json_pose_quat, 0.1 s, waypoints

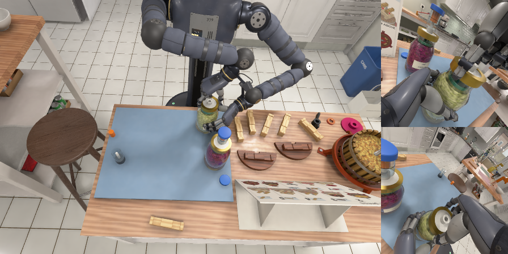R 451 71 191, 1 0 -100, 39 -92 0, 51, tips 13 0 125, 16 88 126, 6 45 63, -10 42 56, -22 42 51. L 451 76 95, -2 -91 -41, -100 3 0, 89, tips 15 9 124, 21 -95 126, 4 -95 125, -13 -95 122, -28 -90 109. Base. Camera 999 43 874, -53 -4 -85, -14 99 4
{"right": {"position": [0.451, 0.071, 0.191], "rotation": [0.001, 0.980, 0.199, 0.006], "gripper": 0.051, "thumb": [0.013, 0.000, 0.125], "index": [0.016, 0.088, 0.126], "middle": [0.006, 0.045, 0.063], "ring": [-0.010, 0.042, 0.056], "little": [-0.022, 0.042, 0.051]}, "left": {"position": [0.451, 0.076, 0.095], "rotation": [0.388, 0.585, -0.603, 0.380], "gripper": 0.089, "thumb": [0.015, 0.009, 0.124], "index": [0.021, -0.095, 0.126], "middle": [0.004, -0.095, 0.125], "ring": [-0.013, -0.095, 0.122], "little": [-0.028, -0.090, 0.109]}, "base": [0.000, 0.000, 0.000]}

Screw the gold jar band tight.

{"right": {"position": [0.450, 0.073, 0.190], "rotation": [0.000, 0.977, 0.215, 0.002], "gripper": 0.054, "thumb": [0.013, -0.003, 0.125], "index": [0.016, 0.089, 0.125], "middle": [0.006, 0.044, 0.063], "ring": [-0.010, 0.041, 0.056], "little": [-0.021, 0.041, 0.052]}, "left": {"position": [0.452, 0.077, 0.094], "rotation": [0.388, 0.587, -0.601, 0.379], "gripper": 0.073, "thumb": [0.014, -0.027, 0.127], "index": [0.021, -0.075, 0.126], "middle": [0.004, -0.079, 0.124], "ring": [-0.012, -0.089, 0.122], "little": [-0.027, -0.090, 0.109]}}
